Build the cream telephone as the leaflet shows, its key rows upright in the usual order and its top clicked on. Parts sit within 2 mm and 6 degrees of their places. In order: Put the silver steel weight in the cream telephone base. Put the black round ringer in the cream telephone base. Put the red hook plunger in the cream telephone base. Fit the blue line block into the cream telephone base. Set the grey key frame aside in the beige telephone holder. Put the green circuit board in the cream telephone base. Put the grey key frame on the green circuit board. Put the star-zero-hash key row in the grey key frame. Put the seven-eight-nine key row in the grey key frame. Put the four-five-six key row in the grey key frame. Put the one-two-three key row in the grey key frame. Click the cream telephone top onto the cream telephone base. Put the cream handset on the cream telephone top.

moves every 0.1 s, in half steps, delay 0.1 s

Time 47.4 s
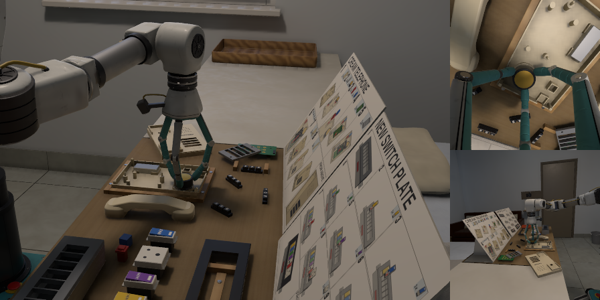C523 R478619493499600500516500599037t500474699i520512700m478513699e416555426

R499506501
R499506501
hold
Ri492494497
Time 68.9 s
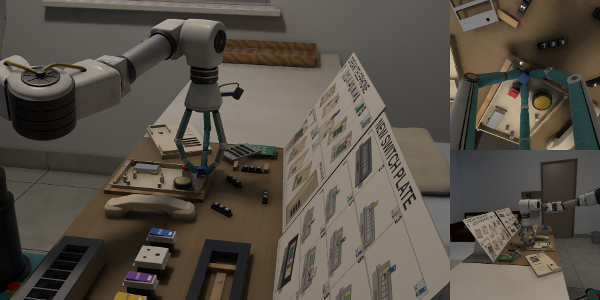C523 R488619506499600499486499401020t500484699i513509699m485508699e426560441

hold
R497490503
R497482503t500498501
R499470501t500498501
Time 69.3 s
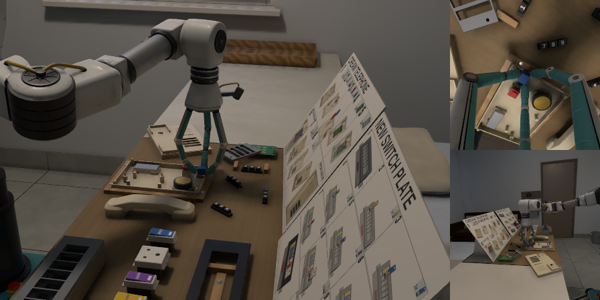C523 R488619506499600499486499401022t500483699i515510699m484509699e426560441

R499462501
R499466501i501500500
Rm499501500
Ri501500501
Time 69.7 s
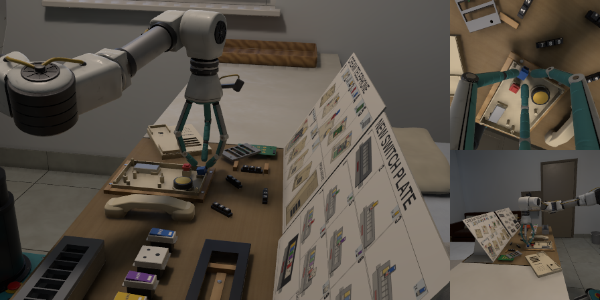C523 R488614506499600499486499401024t500481700i515510699m484509699e427557441

Rt500499500
Ri501500500
hold
R499498501
R499500496
R498502491
